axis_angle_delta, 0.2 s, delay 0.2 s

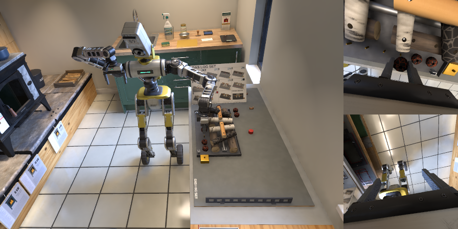R 304 -157 340, 0 0 -100, 0 -100 0, 110. L 509 403 82, -1 0 -100, 100 1 -1, 34. Base. Camera 1615 348 1037, -80 -10 -60, -6 99 -9

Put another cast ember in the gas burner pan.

right position: 0.0 0.0 0.0
left position: -0.1 0.0 -2.5; rotation: -0.02 -0.90 -0.43 0.2; gripper: 2.4
base: 0.0 0.0 0.0
